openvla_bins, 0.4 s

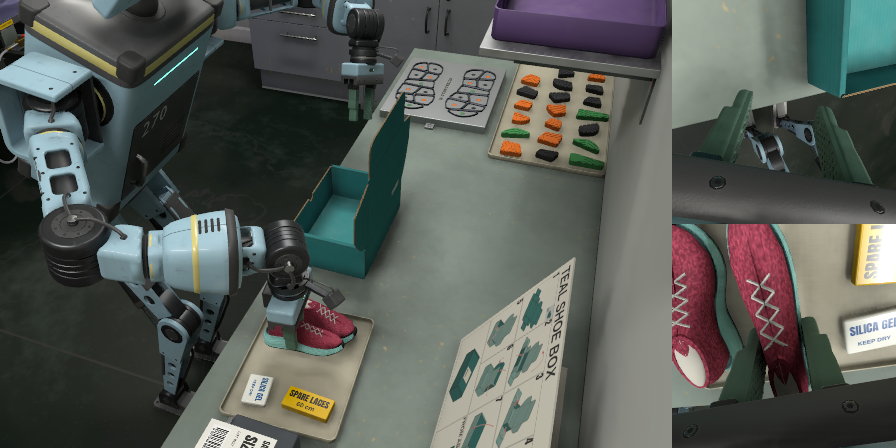R -74 196 1123, 3 76 65, -24 64 -73, 28. L 60 -261 1512, -4 96 28, -60 20 -77, 50. Base. Camera 1751, -3 -76 -65

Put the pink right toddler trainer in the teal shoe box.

119 56 142 130 133 132 56 128 128 128 128 128 128 115 128 128 128
